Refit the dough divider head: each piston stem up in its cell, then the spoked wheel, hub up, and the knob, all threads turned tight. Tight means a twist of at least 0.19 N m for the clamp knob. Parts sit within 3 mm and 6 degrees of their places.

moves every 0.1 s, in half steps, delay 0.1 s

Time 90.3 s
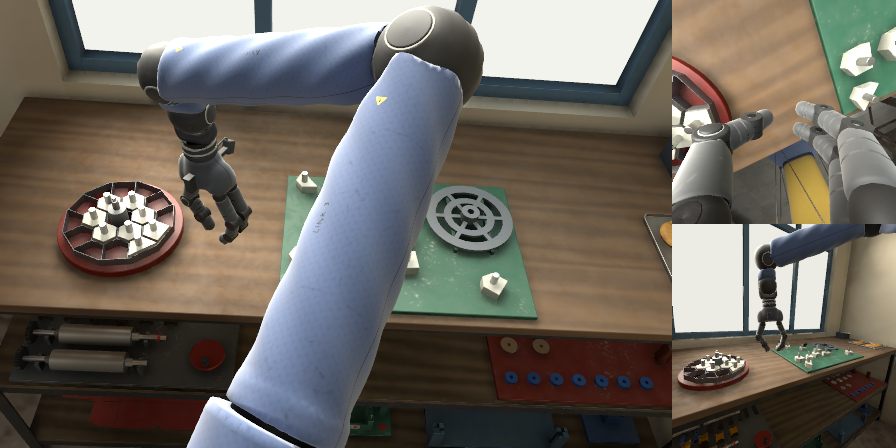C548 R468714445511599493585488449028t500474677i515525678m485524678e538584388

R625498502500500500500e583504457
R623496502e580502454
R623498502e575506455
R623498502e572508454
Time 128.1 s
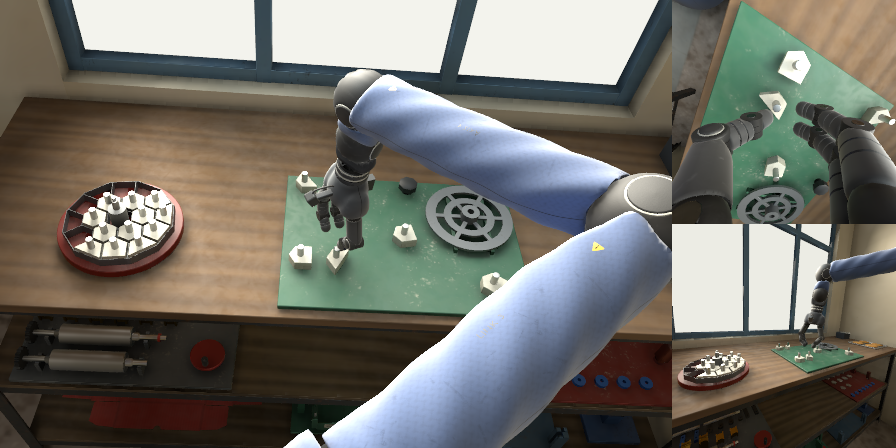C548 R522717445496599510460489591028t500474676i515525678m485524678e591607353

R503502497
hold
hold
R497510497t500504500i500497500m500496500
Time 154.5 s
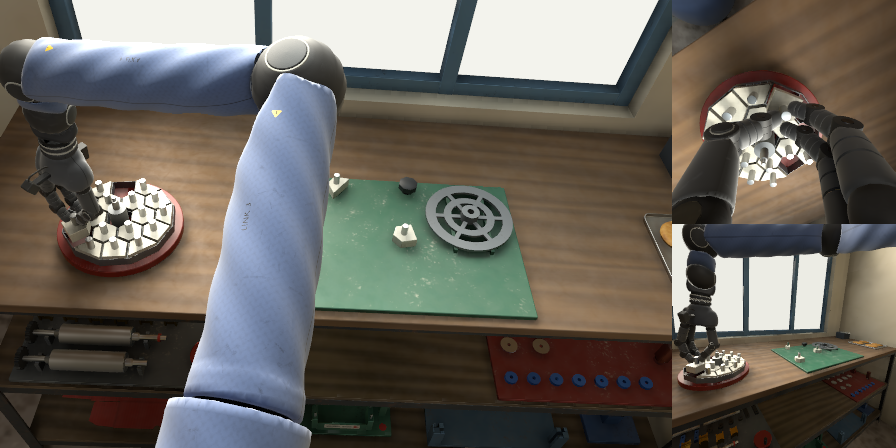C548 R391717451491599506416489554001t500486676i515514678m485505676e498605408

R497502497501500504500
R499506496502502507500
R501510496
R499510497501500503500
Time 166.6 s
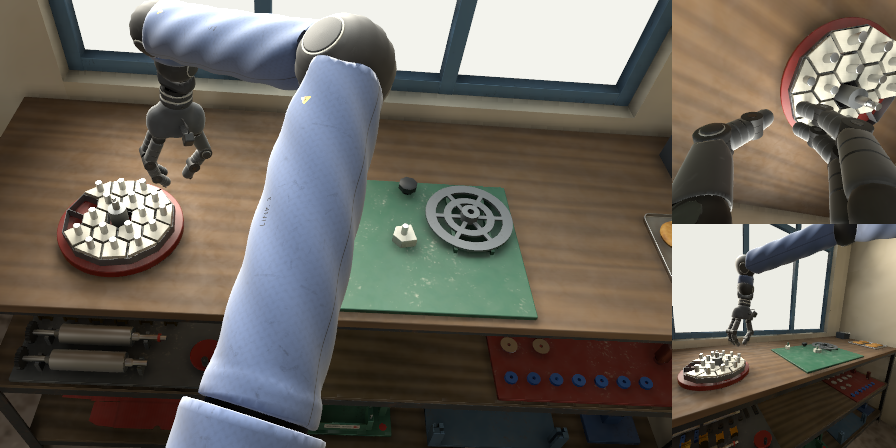C548 R442714480488599495408487462027t500474677i515525678m485524678e518593400

R633498479499514497500e598502468
R632498481499514497500e591498464
R630498481500514500500e591498460
R630496481500516500500
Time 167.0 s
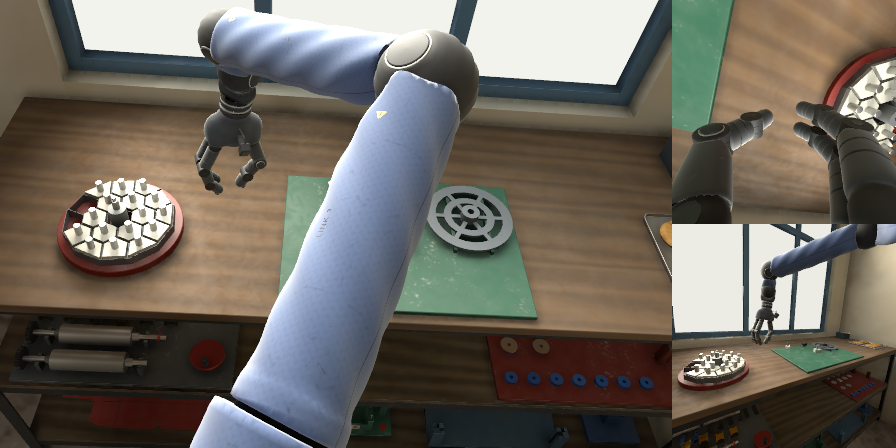C548 R470715476488599497405488472028t500474677i515525678m485524678e539592391

R631498479501516498500
R632498481499516497500
R630496481499514497500e585530456
R630496481501514498500e584532453
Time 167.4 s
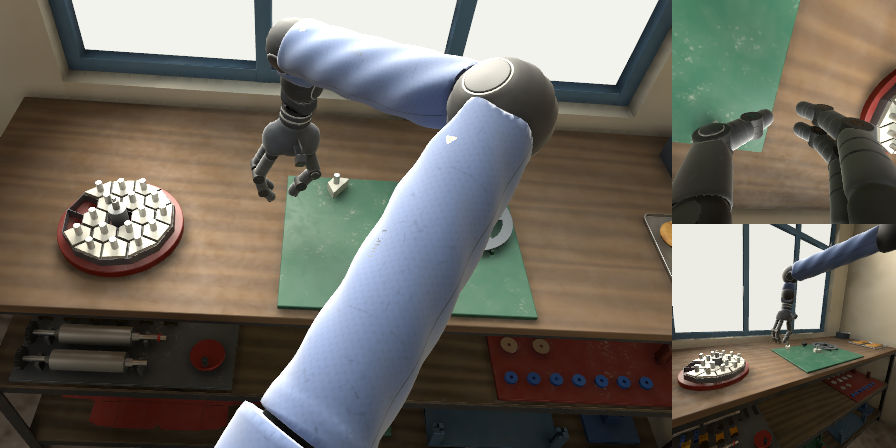C548 R498714472488599498402488483028t500474677i515525678m485524678e559594381

R633498479500514500500e574522452
R633498479500514500500e564512451
R630496481501514498500e557510453
R630496481501514498500e552512456
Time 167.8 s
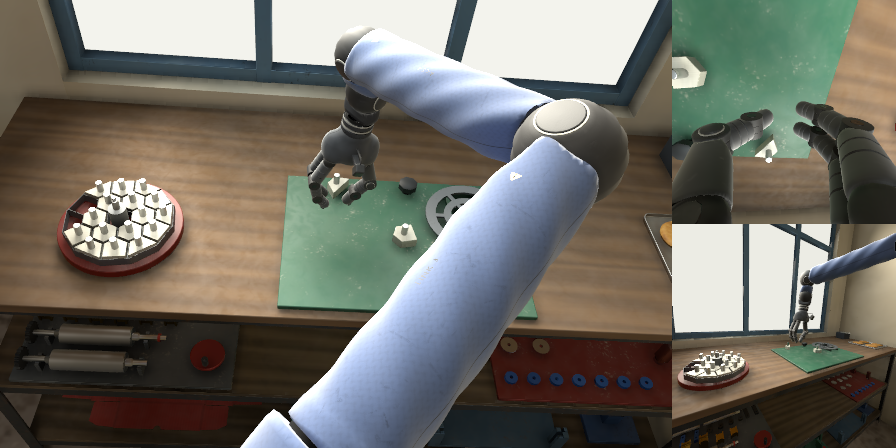C548 R526715468488599500401488493028t500474677i515525678m485524678e574597369

R630500481499514497500e547514458
R617504483501512498500e541516465
R600508484501508498500e532516472
R571514489501506498500
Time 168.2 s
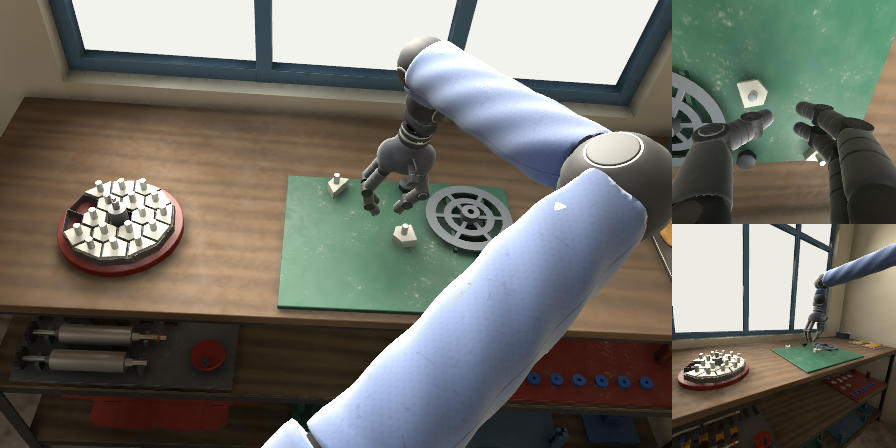C548 R551716465488599501401488501028t500474677i515525678m485524678e584599360

R544520493e514530496
R518514495499502497500e508528502
Re503516505
hold
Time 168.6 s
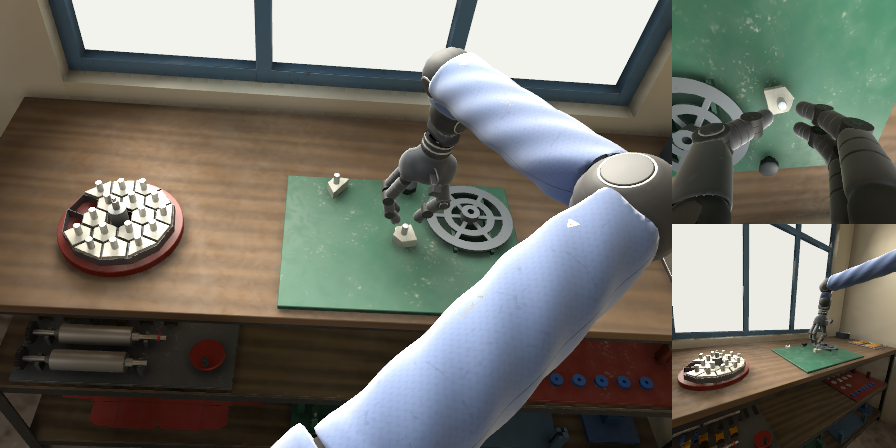C548 R557719464488599500401488503028t500474677i515525678m485524678e586603358

hold
hold
hold
R498496499
hold
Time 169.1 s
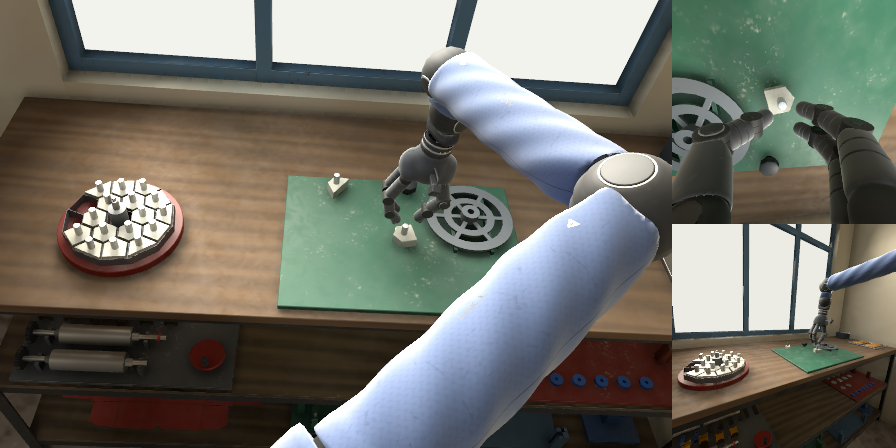C548 R557719464489599500401489503028t500474677i515525678m485524678e586603358

R496496499
hold
hold
hold
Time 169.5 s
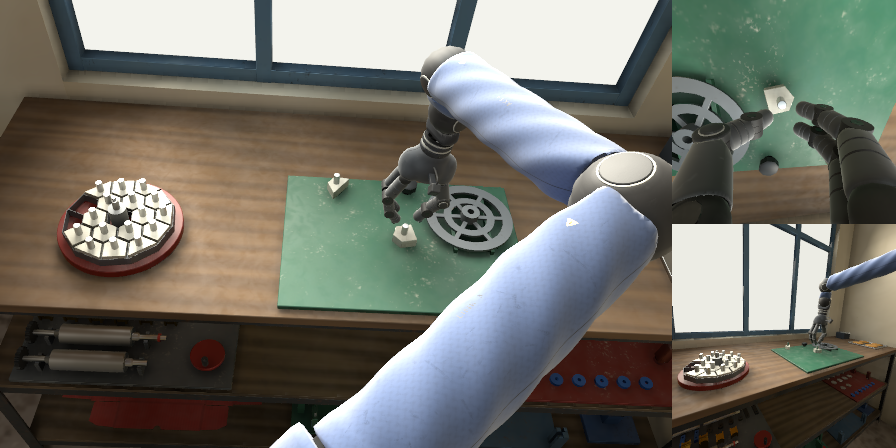C548 R557719464489599500401489503028t500474677i515525678m485524678e586603359

R499508496t500506500i500495500m500495500
R500520494502502501500
R501528492i500495500m500495500
R500526494t500506500i500495500m500495500
R497518497t500505500i500495500m500495500
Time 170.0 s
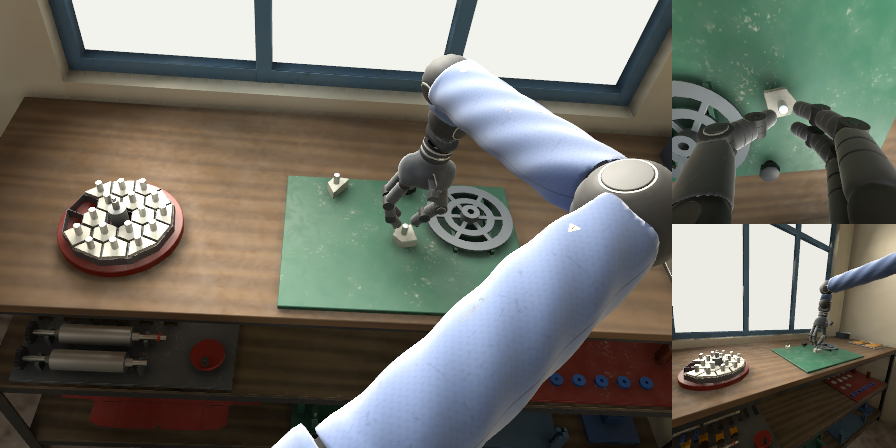C548 R558724463488599501401488504018t500480677i515520678m485520678e588606358

R496508499t500505500i500495500m500495500
Rt500506500i500494500m500495500
Rt500501500i500494500m500495500
Ri500499500m500495500
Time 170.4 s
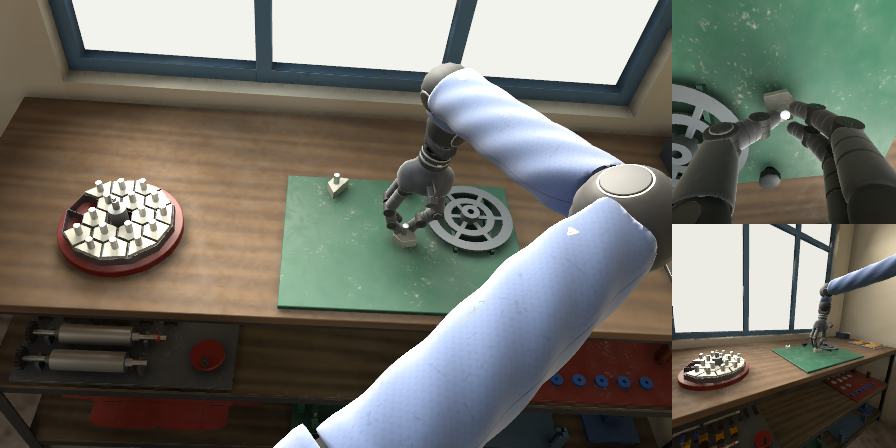C548 R557726463488599501401488504007t500485677i515515679m485514678e588607358

Rm500495500
Rt500502499i500497499m500498500
Rt500505498i500494498m500499499
Rt500508497i500492497m500497498
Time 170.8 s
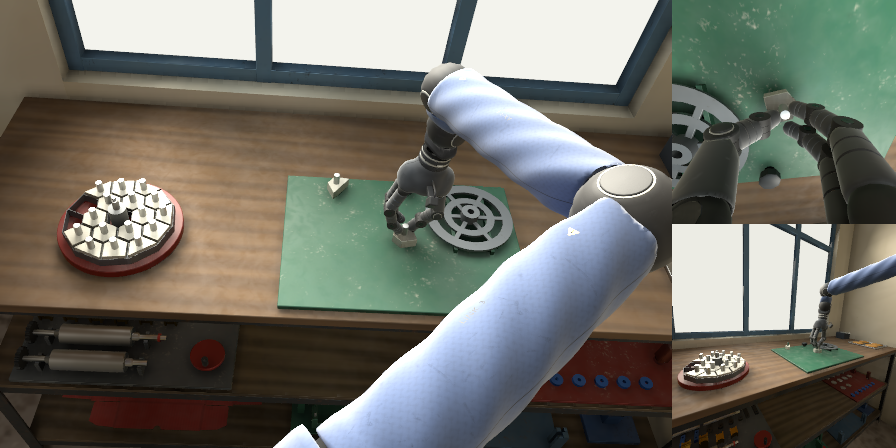C548 R557726463488599501401488504005t500484677i515515679m485509678e588607358

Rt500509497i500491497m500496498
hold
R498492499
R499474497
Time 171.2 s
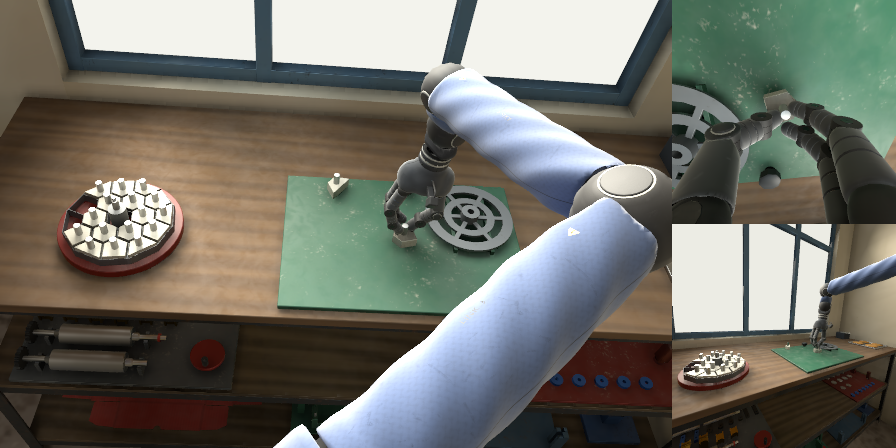C548 R557726463488599501401488504001t500487677i515514679m485506676e588607358

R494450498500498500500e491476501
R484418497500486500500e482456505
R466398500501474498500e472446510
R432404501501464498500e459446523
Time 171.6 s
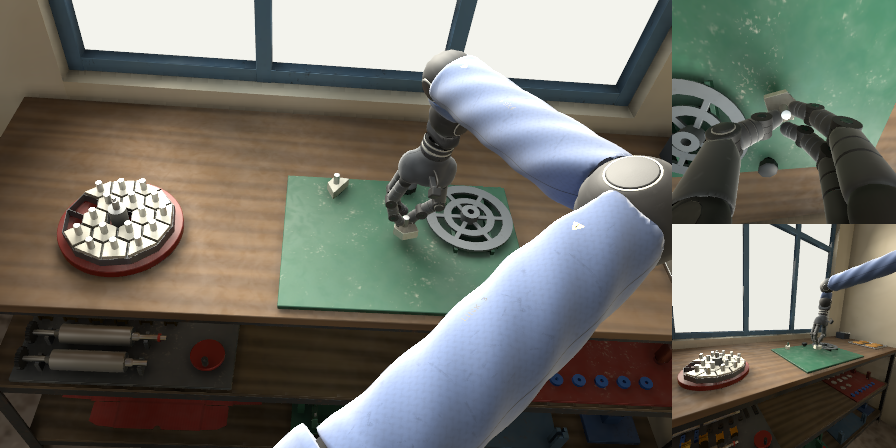C548 R556714463488599501401488497001t500487677i515515679m485506676e586598357

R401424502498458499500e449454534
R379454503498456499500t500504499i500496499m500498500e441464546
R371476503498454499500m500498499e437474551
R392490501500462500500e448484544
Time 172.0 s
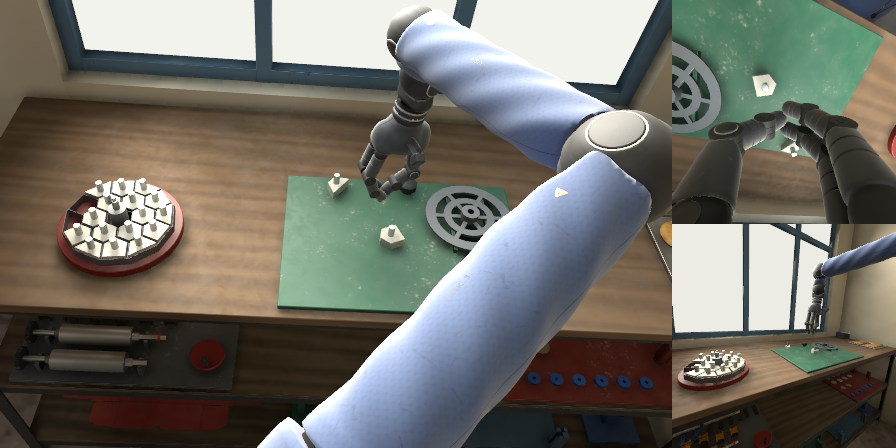C548 R535701464490599497406489468000t500492675i515507676m485506677e574589364

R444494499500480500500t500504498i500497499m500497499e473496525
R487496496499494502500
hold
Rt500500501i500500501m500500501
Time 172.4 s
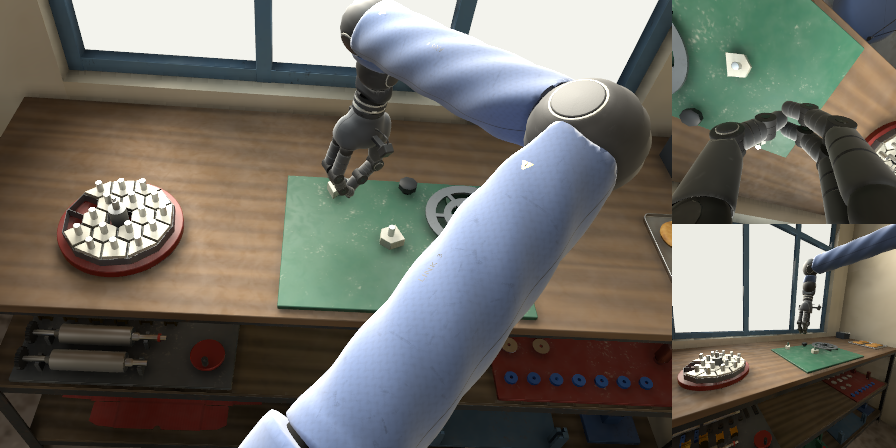C548 R525701464490599495411489456000t500493675i515506676m485506677e572588367

Rt500499501i500501501m500501501
R503498497t500498501i500501501
R527502496500506500500t500494500i500506500m500506500
R557508493500514500500t500487501i500513501m500514501
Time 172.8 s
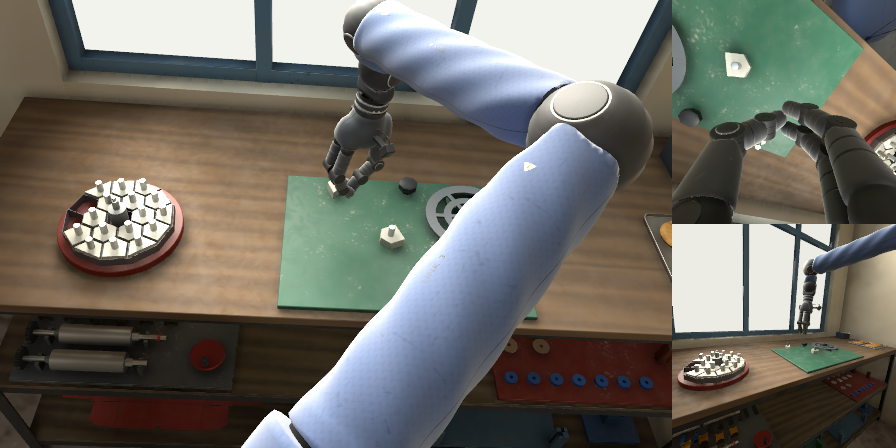C548 R526701464490599495411489456000t500491676i515507678m485507677e573588366

R590520489500522500500t500484501i500517501m500517501
R600534488500528500500t500487501e542534474
R585554490501528498500t500493500
R555564492501524498500
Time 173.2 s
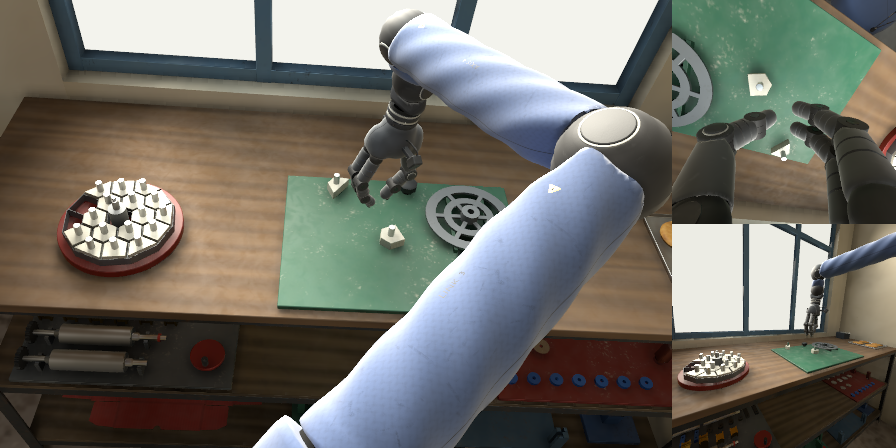C548 R544707462489599497405488472025t500475677i515523678m485523678e581594360

R527560496501518498500
R509542499501510498500
R499520497
hold
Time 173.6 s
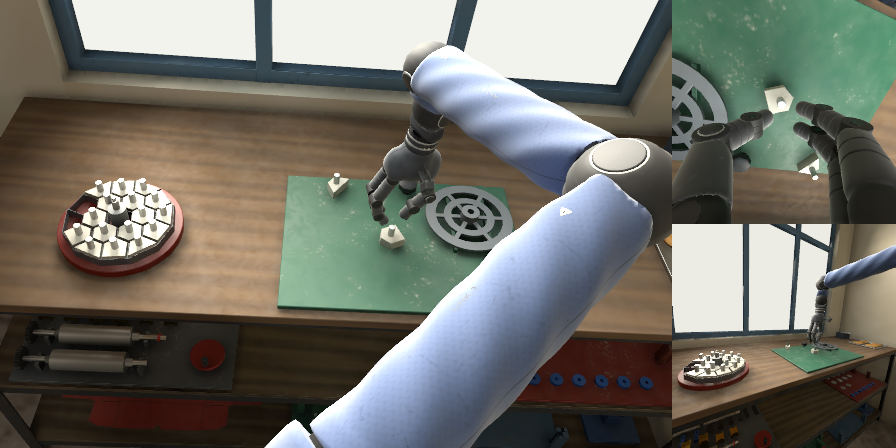C548 R550718462489599498402489482028t500474677i515525679m485524679e584601360

hold
R499496497500500500500
R498500499t500505500i500494499m500494499
R498514499
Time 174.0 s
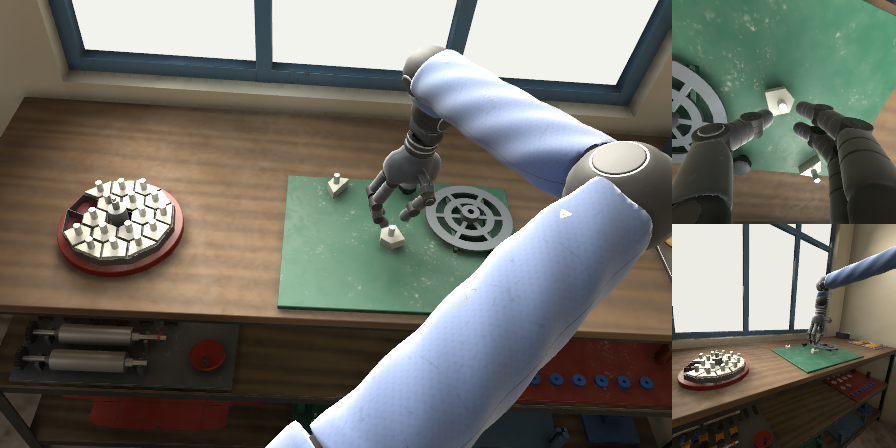C548 R550719461489599498402489482028t500474677i515525679m485524679e584601360

R498524499t500505500i500494500m500494500
R499528497t500505500i500495500m500495500
R499524497t500505500i500495500m500496500
R497516497t500505500i500495500m500495500e507532504
